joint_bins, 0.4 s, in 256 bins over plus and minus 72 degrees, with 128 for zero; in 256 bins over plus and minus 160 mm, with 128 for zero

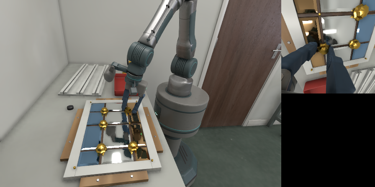R joints -41 15 123 -17 37 165, 397 261 33, 19 -7 -98, 92 -34 20, 33. Torso joints 44. Base. Camera 440 808 405, -17 -86 -48, -99 15 8

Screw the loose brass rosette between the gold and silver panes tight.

132 126 132 139 117 60 95 128 128 128 128
